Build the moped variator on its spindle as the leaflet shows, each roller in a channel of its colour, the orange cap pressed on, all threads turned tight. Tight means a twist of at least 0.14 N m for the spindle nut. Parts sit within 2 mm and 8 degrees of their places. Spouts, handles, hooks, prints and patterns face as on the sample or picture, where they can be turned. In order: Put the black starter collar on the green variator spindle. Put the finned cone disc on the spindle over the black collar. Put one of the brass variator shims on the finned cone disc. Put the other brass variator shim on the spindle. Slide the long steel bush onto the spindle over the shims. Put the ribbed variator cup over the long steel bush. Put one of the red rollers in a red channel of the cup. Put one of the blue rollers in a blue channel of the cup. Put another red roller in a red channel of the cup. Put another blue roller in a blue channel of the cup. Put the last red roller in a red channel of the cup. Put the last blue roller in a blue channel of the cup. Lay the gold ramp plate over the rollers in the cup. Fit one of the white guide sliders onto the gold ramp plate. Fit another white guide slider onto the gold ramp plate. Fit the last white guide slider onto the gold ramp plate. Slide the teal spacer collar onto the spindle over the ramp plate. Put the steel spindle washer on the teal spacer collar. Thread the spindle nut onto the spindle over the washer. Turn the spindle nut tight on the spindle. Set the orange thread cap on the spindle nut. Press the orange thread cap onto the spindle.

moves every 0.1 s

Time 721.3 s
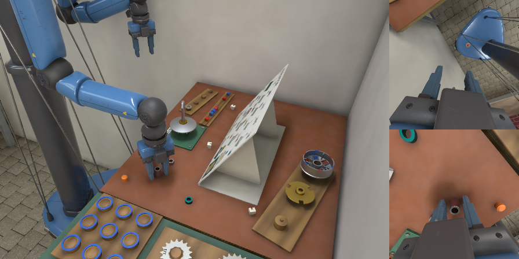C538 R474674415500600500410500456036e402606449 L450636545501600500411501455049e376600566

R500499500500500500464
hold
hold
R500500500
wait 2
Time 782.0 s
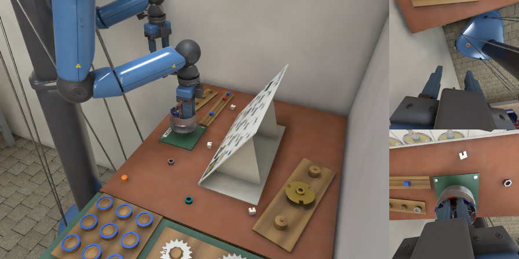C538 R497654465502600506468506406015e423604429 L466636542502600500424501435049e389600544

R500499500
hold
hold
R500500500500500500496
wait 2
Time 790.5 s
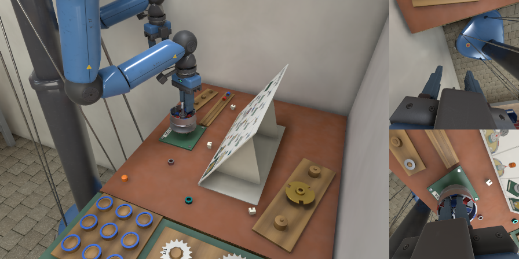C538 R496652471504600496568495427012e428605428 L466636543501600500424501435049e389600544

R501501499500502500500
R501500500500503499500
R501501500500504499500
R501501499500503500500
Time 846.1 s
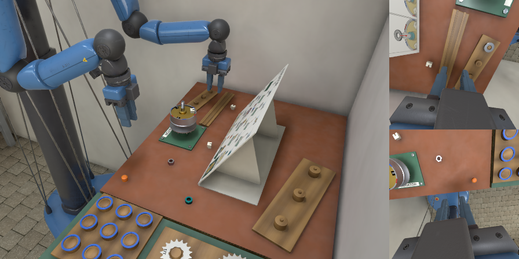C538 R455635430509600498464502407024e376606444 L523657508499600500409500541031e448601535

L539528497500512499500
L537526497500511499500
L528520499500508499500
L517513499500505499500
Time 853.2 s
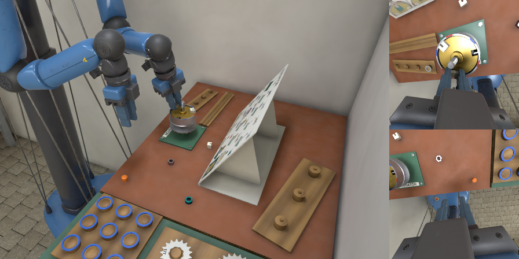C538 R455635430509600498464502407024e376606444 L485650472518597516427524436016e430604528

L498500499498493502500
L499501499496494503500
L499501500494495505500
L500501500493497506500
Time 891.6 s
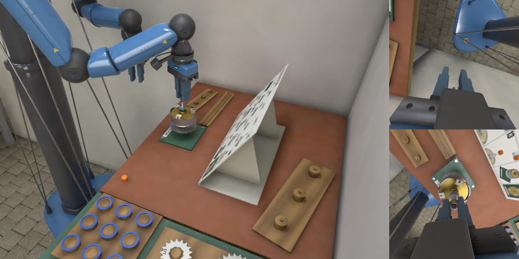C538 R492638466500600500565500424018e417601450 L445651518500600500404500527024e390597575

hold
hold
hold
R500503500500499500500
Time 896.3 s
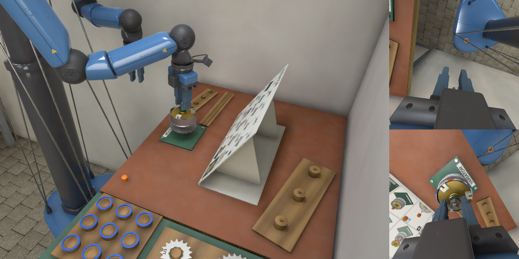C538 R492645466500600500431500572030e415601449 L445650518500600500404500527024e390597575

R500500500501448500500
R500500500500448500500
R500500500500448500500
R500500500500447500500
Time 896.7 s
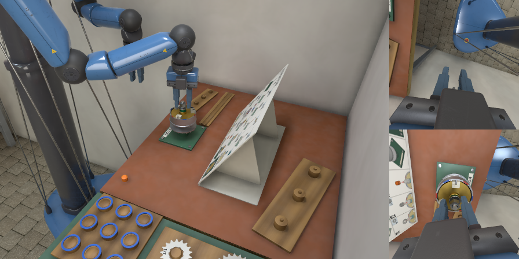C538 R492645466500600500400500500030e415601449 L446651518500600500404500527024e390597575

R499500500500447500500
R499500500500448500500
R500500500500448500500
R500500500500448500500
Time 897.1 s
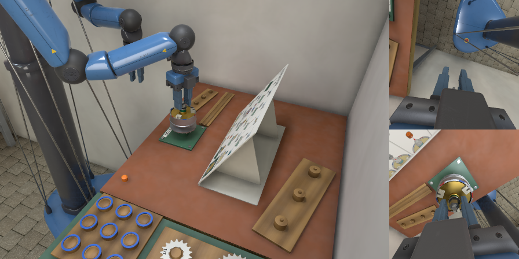C538 R492645466500600500430500428030e415601449 L445650518500600500404500527024e390597575

R500499500500447500500
R500499500500447500500
R500500500500447500500
R500500500500448500500
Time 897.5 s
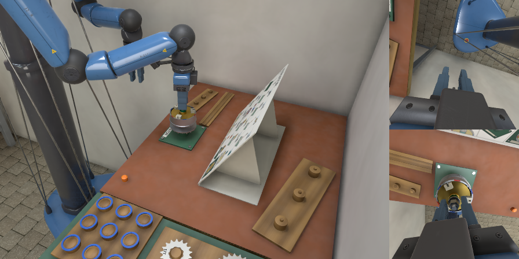C538 R492645466500600500504500400030e415601449 L445651518500600500404500527024e390597575

R500500500500448500500
R500500500500448500500
R500500500500447500500
R500500500500447500500
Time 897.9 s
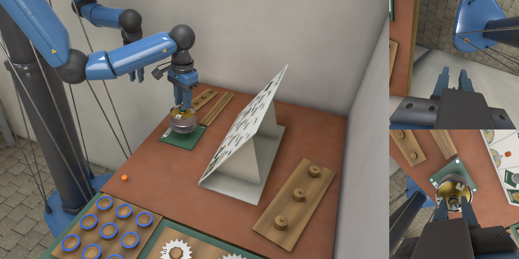C538 R492645466500600500575500434030e415601449 L445651518500600500404500527024e390597575

R500500500500448500500
R499499500500448500500
R499499500500448500500
R500500500500448500500
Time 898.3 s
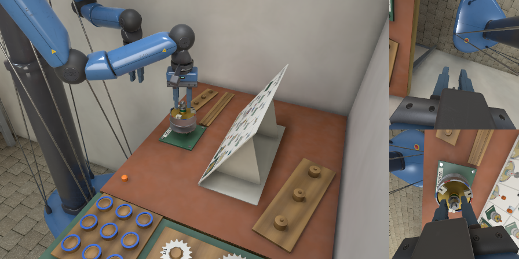C538 R492645466500600500600500508030e415601449 L445651518500600500404500527024e390597575

R500500500500447500500
R500500500500447500500
R500500500500448500500
R500500500500460500500
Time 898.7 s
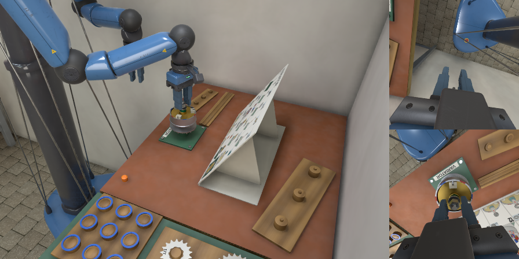C538 R492645466500600500565500576030e415601449 L445651518500600500404500527024e390597575

R500499500500481500500
hold
hold
R500500500500500500470
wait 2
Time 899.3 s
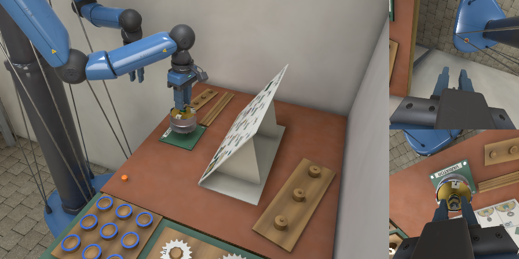C538 R492645466500600500558500582030e415601449 L445651518500600500404500527024e390597575

hold
hold
hold
R500500500500504500500
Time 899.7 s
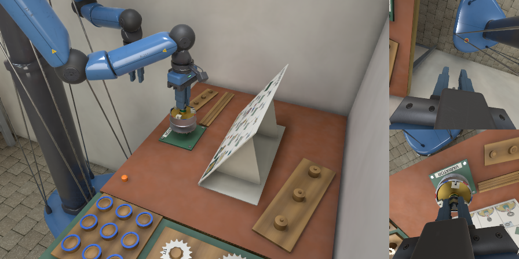C538 R492645466500600500559500581018e415601449 L445651518500600500404500527024e390597575

R500500500500522500500
R500500500500542500500
R500500500500551500500
R500499500500552500500
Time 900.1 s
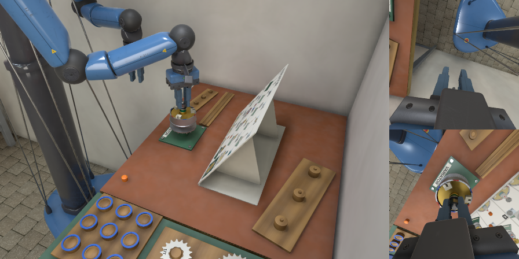C538 R492645466500600500595500531018e415601449 L445651518500600500404500527024e390597575

R500499500500552500500
R500499500500553500500
R500499500500553500500
R500499500500553500500
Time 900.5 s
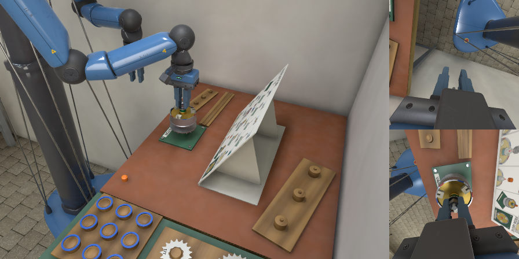C538 R492645466500600500588500453018e415601449 L445651518500600500404500527024e390597575

R501499500500553500500
R501499500500552500500
R501499500500552500500
R501499500500553500500
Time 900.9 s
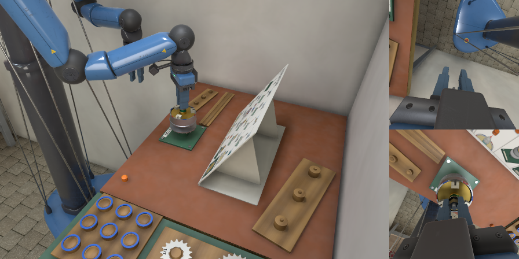C538 R492645466500600500527500404018e415601449 L445650518500600500404500527024e390597575

R501499500500553500500
R501499500500552500500
R501499500500552500500
R501499500500553500500
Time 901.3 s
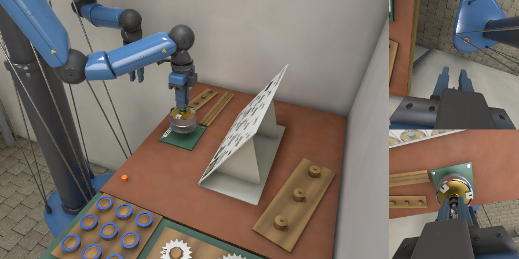C538 R492645466500600500450500414018e415601449 L445650518500600500404500527024e390597575

R501499500500553500500
R501499499500552500500
R501499499500552500500
R501499499500553500500
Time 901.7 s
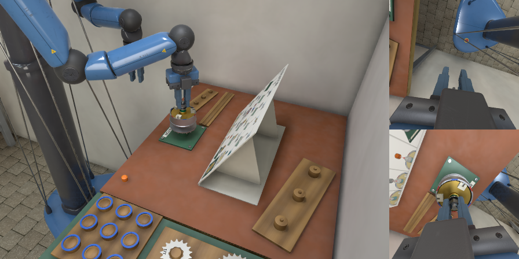C538 R492645466500600500403500476018e415601449 L445651518500600500404500527024e390597575

R501499499500553500500
R500498499500553500500
R500498499500553500500
R500498499500552500500
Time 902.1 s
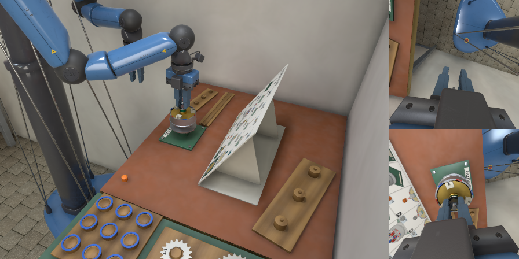C538 R492645466500600500416500554018e415601449 L446651518500600500404500527024e390597575

R500498499500552500500
R500498499500549500500
R500498499500531500500
hold
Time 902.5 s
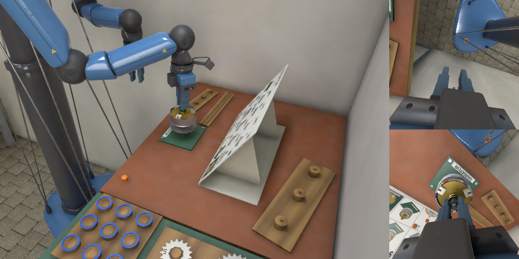C538 R492645466500600500458500591018e415601449 L446651518500600500404500527024e390597575

hold
R500498500500500500500
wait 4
R500497499
R500496499
hold
hold
R500496499500500500512
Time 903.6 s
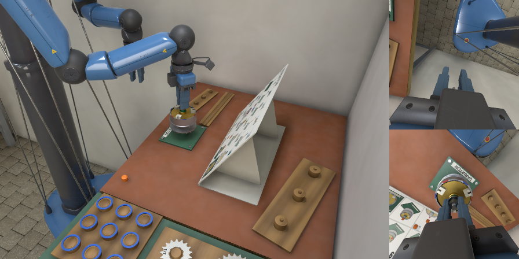C538 R492645466500600500459500591018e415601449 L446651518500600500404500527024e390597575

hold
hold
hold
hold
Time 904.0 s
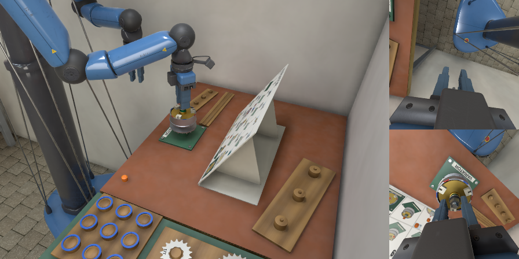C538 R492644466500600500459500591030e415601449 L445650518500600500404500527024e390596575

hold
R499501500500490500500
R499500500500469500500
R500500500500453500500
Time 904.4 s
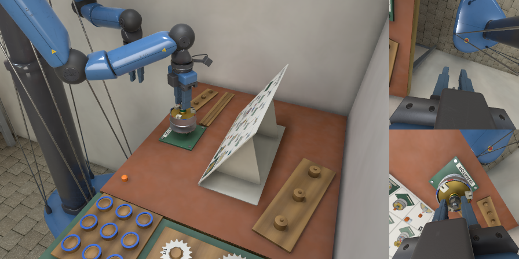C538 R492644466500600500432500574030e415601449 L446651518500600500404500527024e390597575

R500500500500448500500
R500500500500448500500
R500499500500447500500
R500499500500447500500
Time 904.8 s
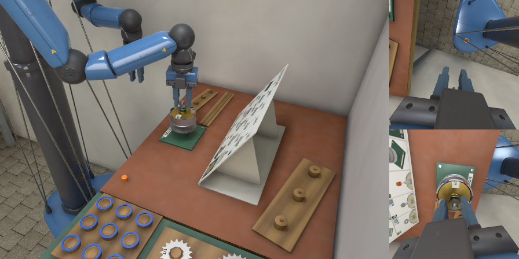C538 R492644466500600500400500502030e415601449 L445651518500600500404500527024e390597575

R500500500500448500500
R499500500500447500500
R499500500500448500500
R500500500500448500500
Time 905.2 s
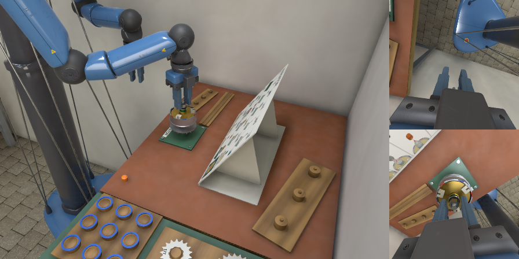C538 R492644466500600500429500430030e415601449 L445651518500600500404500527024e390597575

R500500500500448500500
R500499500500447500500
R500499500500447500500
R500500500500448500500
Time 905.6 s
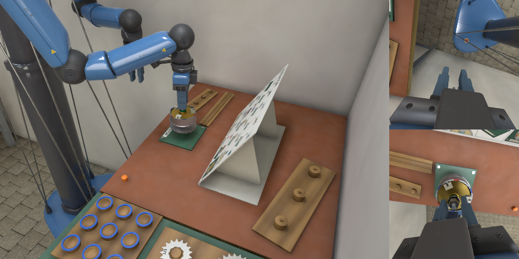C538 R492644466500600500502500400030e415601449 L445651518500600500404500527024e390597575

R500500500500448500500
R500500500500447500500
R500500500500447500500
R500500500500448500500
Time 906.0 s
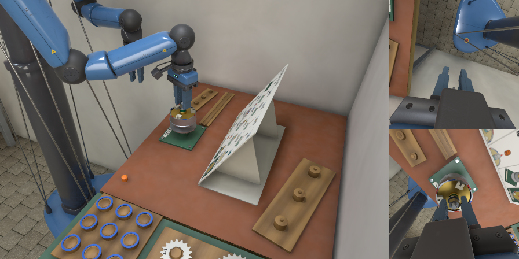C538 R492644466500600501573500432030e415601449 L445651518500600500404500527024e390597575

R500499500500448500500
R500499500500447500500
R500500500500447499500
R500500500500448499500
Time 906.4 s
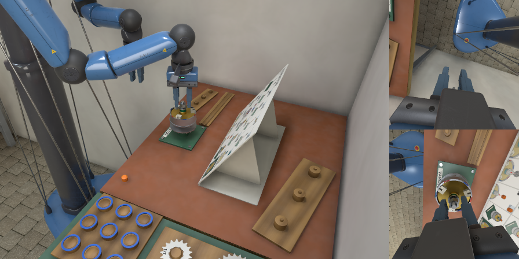C538 R492644466500600500600500506030e415601449 L445651518500600500404500527024e390597575

R499500500500448500500
R500499500500448500500
R500499500500447500500
R500500500500457500500
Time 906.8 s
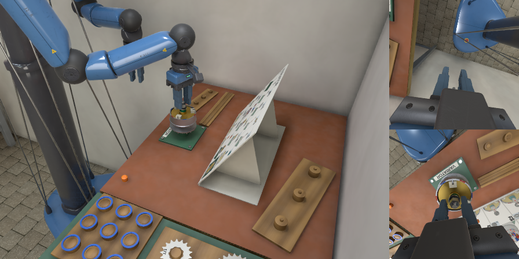C538 R492644466500600500566500575030e415601449 L445651518500600500404500527024e390597575

R500501500500479500500
R500501500500495499500
hold
hold
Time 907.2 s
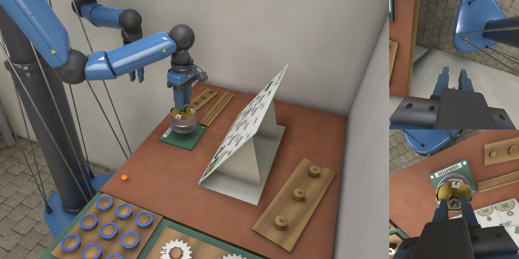C538 R492645466500600500558500582030e415601449 L445651518500600500404500527024e390597575

R500500500500500500470
hold
hold
hold
hold
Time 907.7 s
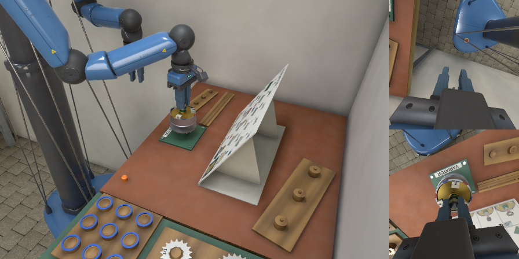C538 R492645466500600500558500582018e415601449 L446651518500600500404500527024e390597575

hold
R499499500500503500500
R499499500500521501500
R499499500500541501500
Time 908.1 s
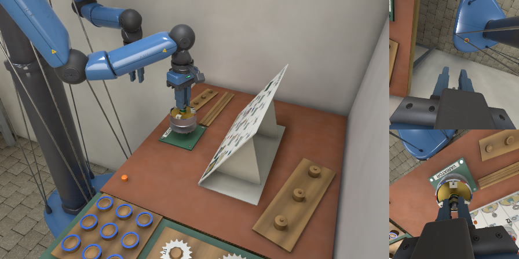C538 R492645466500600500575500567018e415601449 L446651518500600500404500527024e390597575

R499499500500550500500
R500499500500552500500
R500499500500553500500
R500499500500552500500
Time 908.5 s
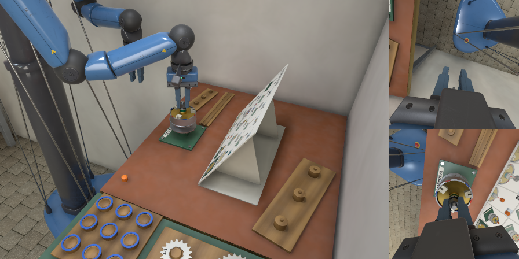C538 R492645466500600500600500493018e415601449 L445651518500600500404500527024e390597575

R500499500500552500500
R500499500500553500500
R500499500500553500500
R501499500500552500500
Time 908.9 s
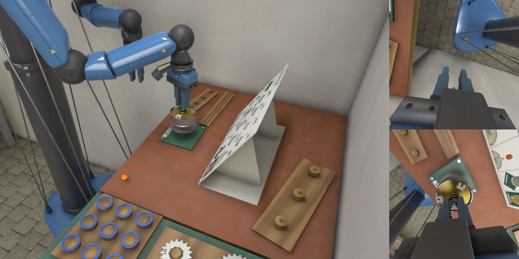C538 R492645466500600500564500423018e415601449 L445651518500600500404500527024e390597575

R501499500500552500500
R501499500500553500500
R501499500500553500500
R501499500500552500500
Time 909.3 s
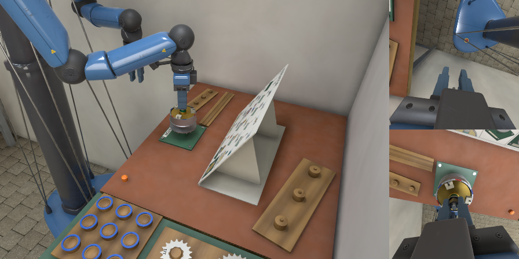C538 R491645466500600500489500401018e415601449 L445650518500600500404500527024e390597575

R501499499500553500500
R501499499500553500500
R501499499500552500500
R501499499500552500500
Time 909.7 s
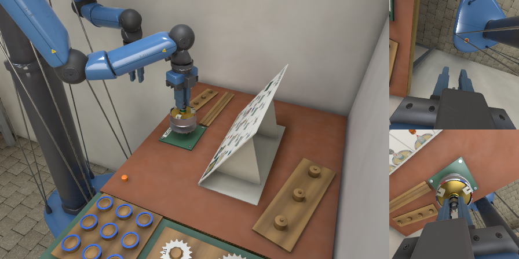C538 R492645466500600500421500438018e415601449 L445651518500600500404500527024e390597575

R501498499500553500500
R501498499500553500500
R501498498500553500500
R500498498500553500500
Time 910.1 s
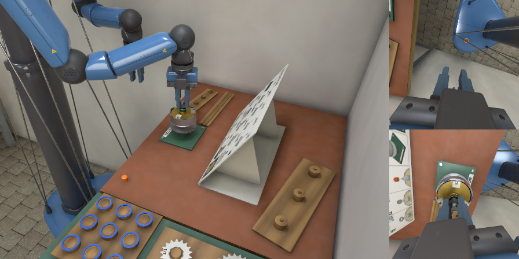C538 R492645467500600500401500515018e415601449 L446651518500600500404500527024e390597575

R500498498500552500500
R500498498500552500500
R500498498500553500500
R500498499500551500500
